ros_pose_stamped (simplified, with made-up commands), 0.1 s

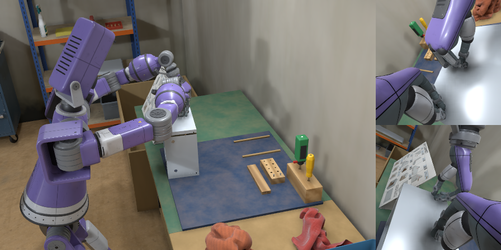R 461 287 1101, 1 4 -100, 48 88 4, 0, tips 13 47 120, 21 47 123, 4 48 123, -13 51 122. L 480 394 1101, -15 14 -98, -74 64 20, 0, tips 14 -39 125, 21 -51 124, 4 -54 125, -12 -55 121. Base. Camera 210 -1398 1999, 15 86 -49, 98 -20 -6
right_pose: {position: {x: 0.4613, y: 0.2866, z: 1.1008}, orientation: {x: -0.247, y: -0.969, z: -0.018, w: 0.000}}
right_gripper: {position: 0.0000}
right_thumb: {thumb_x: 0.0125, thumb_y: 0.0468, thumb_z: 0.1202}
right_index: {index_x: 0.0208, index_y: 0.0466, index_z: 0.1231}
right_middle: {middle_x: 0.0042, middle_y: 0.0484, middle_z: 0.1233}
right_ring: {ring_x: -0.0125, ring_y: 0.0506, ring_z: 0.1220}
left_pose: {position: {x: 0.4801, y: 0.3937, z: 1.1008}, orientation: {x: 0.412, y: -0.906, z: -0.095, w: 0.039}}
left_gripper: {position: 0.0000}
left_thumb: {thumb_x: 0.0143, thumb_y: -0.0386, thumb_z: 0.1246}
left_index: {index_x: 0.0207, index_y: -0.0514, index_z: 0.1242}
left_middle: {middle_x: 0.0042, middle_y: -0.0537, middle_z: 0.1248}
left_ring: {ring_x: -0.0121, ring_y: -0.0546, ring_z: 0.1215}
base: {forward: 0.0000, left: 0.0000, turn_left: 0.000}

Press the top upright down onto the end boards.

right_pose: {position: {x: 0.4621, y: 0.2868, z: 1.0998}, orientation: {x: -0.247, y: -0.969, z: -0.018, w: -0.002}}
right_thumb: {thumb_x: 0.0219, thumb_y: 0.0846, thumb_z: 0.0921}
right_index: {index_x: 0.0187, index_y: 0.0226, index_z: 0.1081}
right_middle: {middle_x: 0.0052, middle_y: 0.0358, middle_z: 0.1165}
left_pose: {position: {x: 0.4806, y: 0.3950, z: 1.0978}, orientation: {x: 0.412, y: -0.906, z: -0.095, w: 0.039}}
left_gripper: {position: 0.0070}
left_thumb: {thumb_x: 0.0145, thumb_y: -0.0393, thumb_z: 0.1245}
left_index: {index_x: 0.0217, index_y: -0.0654, index_z: 0.1282}
left_middle: {middle_x: 0.0032, middle_y: -0.0587, middle_z: 0.1278}
left_ring: {ring_x: -0.0121, ring_y: -0.0547, ring_z: 0.1214}
base: {forward: 0.0000, left: 0.0001, turn_left: 0.000}
